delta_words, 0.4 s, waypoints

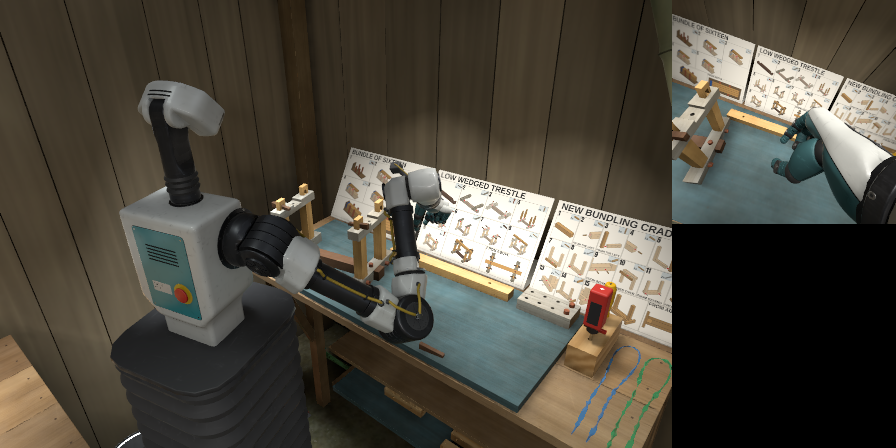R 191 650 1200, -26 93 27, 72 0 69, 15, tips 15 26 124, 15 68 126, 6 43 74, -10 40 66, -21 39 59. Base. Camera 960, -3 47 88, 100 7 0

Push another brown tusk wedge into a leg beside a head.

R right 1 down 1 away 1 open 1t500500500i500500500m500500500r500500500l500501499 B511517427
